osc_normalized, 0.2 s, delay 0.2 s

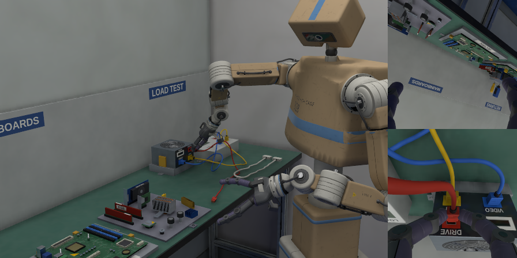R 368 -560 105, 41 -40 -82, 70 71 0, 11, tips 0 -13 145, 0 14 146. L 441 216 188, 83 -43 -35, 27 87 -42, 126, tips 0 75 146, 0 -74 147. Base. Camera 725 1308 689, -18 -95 -25, -98 19 -2

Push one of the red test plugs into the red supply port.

[0.013, -0.018, -0.002, 0.000, 0.000, 0.000, 1.00, 0.000, 0.000, 0.000, 0.000, 0.000, 0.000, 0.000, 0.000, 0.000, 0.000, 0.000, 0.000, -1.00, 0.000, 0.000, 0.000, 0.000, 0.000, 0.000, 0.000, 0.000, 0.000]
